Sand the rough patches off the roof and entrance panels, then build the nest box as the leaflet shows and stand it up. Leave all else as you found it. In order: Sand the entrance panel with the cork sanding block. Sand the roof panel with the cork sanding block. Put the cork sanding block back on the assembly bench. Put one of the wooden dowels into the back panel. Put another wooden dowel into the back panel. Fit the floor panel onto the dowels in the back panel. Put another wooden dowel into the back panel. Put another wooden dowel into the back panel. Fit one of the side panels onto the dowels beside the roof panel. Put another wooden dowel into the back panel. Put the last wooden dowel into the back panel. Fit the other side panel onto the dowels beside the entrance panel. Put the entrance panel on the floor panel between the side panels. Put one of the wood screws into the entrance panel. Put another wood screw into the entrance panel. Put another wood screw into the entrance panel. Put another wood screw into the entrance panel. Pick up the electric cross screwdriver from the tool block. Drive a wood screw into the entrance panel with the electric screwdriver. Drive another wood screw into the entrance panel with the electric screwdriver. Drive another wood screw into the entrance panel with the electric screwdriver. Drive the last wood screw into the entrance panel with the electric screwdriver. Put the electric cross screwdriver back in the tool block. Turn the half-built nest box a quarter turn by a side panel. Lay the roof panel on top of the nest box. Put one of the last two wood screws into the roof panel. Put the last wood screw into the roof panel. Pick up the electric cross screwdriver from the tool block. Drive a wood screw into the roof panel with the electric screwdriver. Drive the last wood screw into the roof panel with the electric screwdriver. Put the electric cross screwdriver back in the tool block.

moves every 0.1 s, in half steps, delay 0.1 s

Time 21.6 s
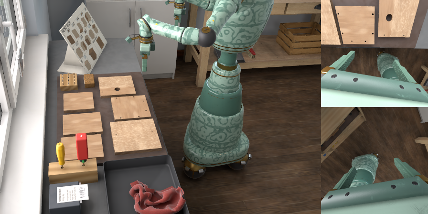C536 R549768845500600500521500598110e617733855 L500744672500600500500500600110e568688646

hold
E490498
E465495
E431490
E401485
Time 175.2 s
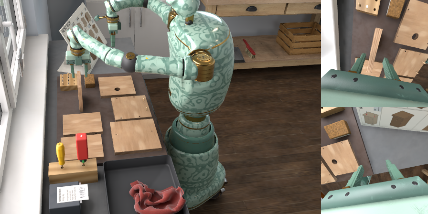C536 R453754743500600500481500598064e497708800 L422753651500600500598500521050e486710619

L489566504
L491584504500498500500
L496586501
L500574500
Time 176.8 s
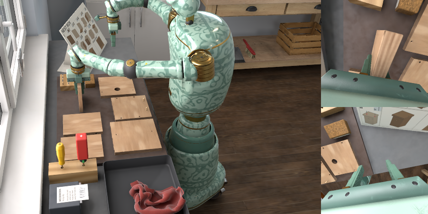C536 R453754743500600500481500598064e497708800 L420778652500600500598500521018e487721624

L500468498
L500430498e495464485
L502432500
L504466501
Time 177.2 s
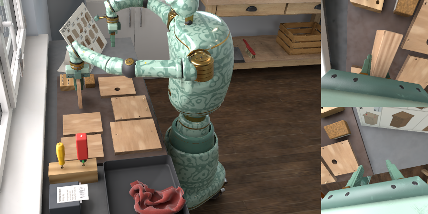C536 R453754743500600500481500598064e497708800 L420769652500600500598500521018e486717622

hold
hold
hold
hold
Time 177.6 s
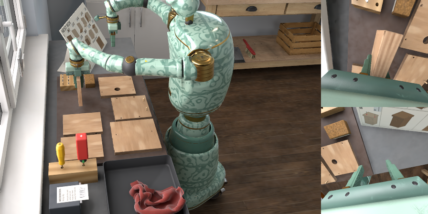C536 R453754743500600500481500598064e497708800 L420768652500600500598500521018e486716623

hold
L502496498
hold
hold
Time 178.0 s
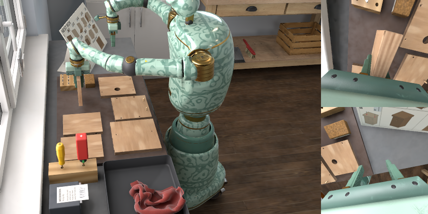C536 R453754743500600500481500598064e497708800 L420768652500600500598500521018e486716622

hold
hold
B496499500
B483498500
B469497500
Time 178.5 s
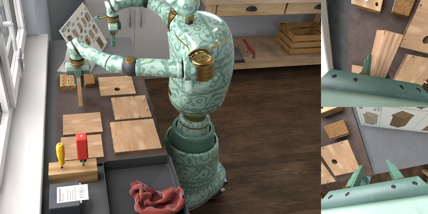C536 R453754743500600500481500598064e500708801 L421769652500600500598500521018e489716623

R512494503 B462496500
B466496499
L498500500 B479498500
hold
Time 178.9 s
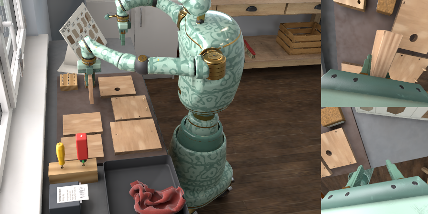C536 R469753748500600500481500598064e512708805 L435767657499600500598501521018e501716627

hold
hold
hold
hold
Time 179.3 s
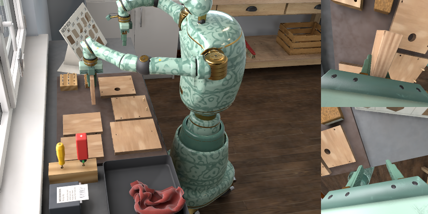C536 R468754747500600500481500598064e512708805 L435768656500600500598500521018e502716627

hold
L504498499
L527494498500502500500
L554492495
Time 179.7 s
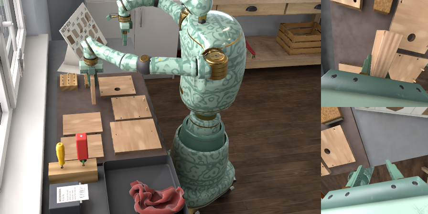C536 R468754748500600500481500598064e512708805 L436768657500600500598500521018e502718623

L570492490500504500500
L584492489
L602490491500506498500
L615490490500506498500
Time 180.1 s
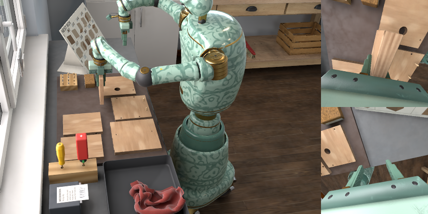C536 R468754747500600500481500598064e512708805 L452767655499600500598501519018e504722602

L621490487498506498500
L621490487499506496500
L621490489501506496500
L621490489501506496500
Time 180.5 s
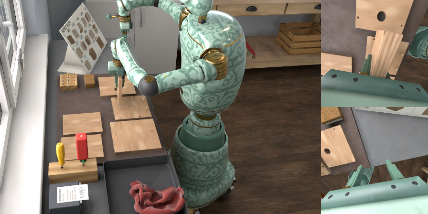C536 R468754747500600500481500598064e512708805 L476765652499600500599501514018e510720587

L621490489498506498500e521486458
L615496490498506498500
L606506490498506498500
L577508492
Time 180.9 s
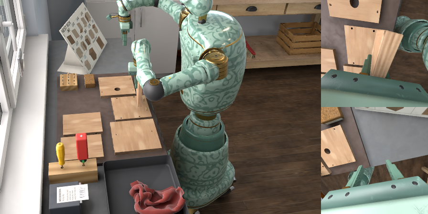C536 R468754747500600500481500598064e512708805 L500764650499600500599501510018e514718579

L538504496500502498500
hold
hold
hold
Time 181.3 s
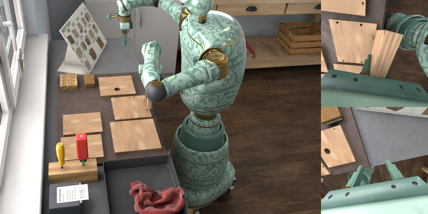C536 R468754747500600500481500598064e512708805 L507765649500600500600500509018e515718577

hold
hold
L500500500
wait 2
L500498500500498500500
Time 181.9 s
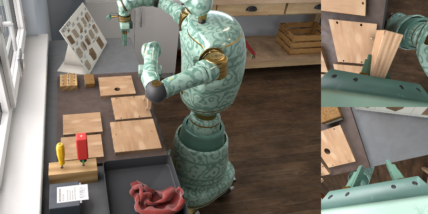C536 R468754747500600500481500598064e512708805 L507766649500600500600500509018e515718577

L486504499500484500500
L474510498500472500500
L480514500500478500500
L492516500
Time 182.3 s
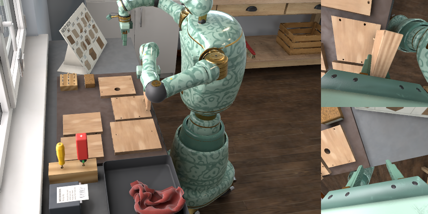C536 R468754747500600500481500598064e512708805 L503767649500600500598500521018e515719578

L500518500
L502518498e506524499
L502512498
hold
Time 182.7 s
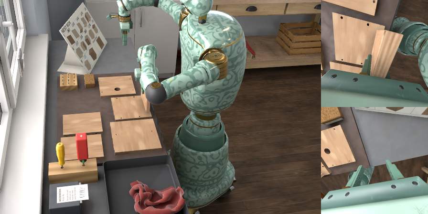C536 R469754748500600500481500598064e512707805 L503770649500600500597500523018e515722578

hold
hold
hold
L502516500
L502524500
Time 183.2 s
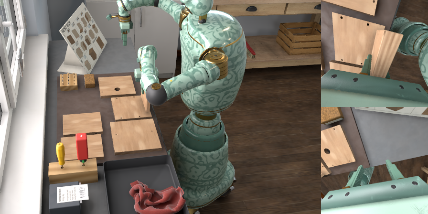C536 R469754748500600500481500598064e512708805 L503771649500600500597500523018e515722578

L502528498
L502532498
L502532498492500498500
L503530497486500497500
